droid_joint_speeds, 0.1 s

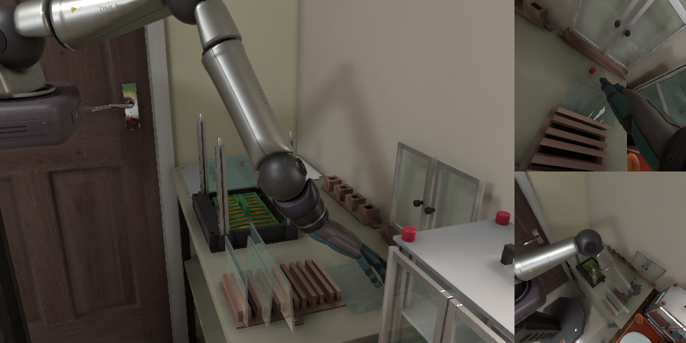R joints 21 78 -25 73 -75 -29 75, 581 -319 33, -5 1 -100, 98 -19 -6, 28, tips 56 104 74, 21 138 104, 4 156 100, -15 134 107, -34 109 99. Torso joints 838. Base. Camera 245 -941 506, 27 90 -35, 96 -29 -1

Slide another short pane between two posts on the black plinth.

[-0.11, 0.19, -0.41, -0.71, -0.95, -0.61, 1.07, 0.71, 0.000, 0.000, 0.000, 0.000, 0.000, 0.000, 0.000, 0.000, 0.000, 0.005, 0.012, -0.007, 0.000, 0.000, 0.000, 0.000, 0.000, 0.000, 0.00]
